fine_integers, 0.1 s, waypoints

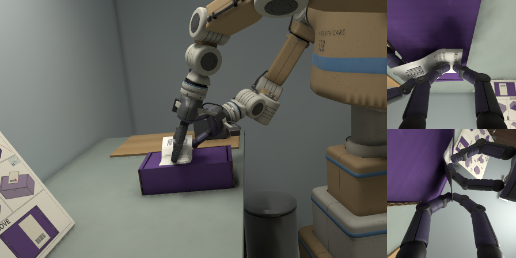R 519 3 103, 90 38 -20, 7 34 94, 0, tips 0 -5 145, 0 6 146. L 535 75 81, 38 -6 -92, 15 99 0, 4, tips 0 10 145, 0 -10 146. Base. Camera 546 909 344, -7 -97 -24, -99 10 -11
51901,301,10342,8280,17552,11778,0,0,-494,14481,0,635,14563,53485,7501,8146,2106,27437,-412,361,0,1026,14492,0,-995,14603,0,0,0

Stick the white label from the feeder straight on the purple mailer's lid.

51951,306,10349,8296,17561,11785,4,0,614,13976,0,-1464,13362,53336,7486,7177,2130,27591,-490,0,0,-262,13932,0,1148,13586,32,26,-15
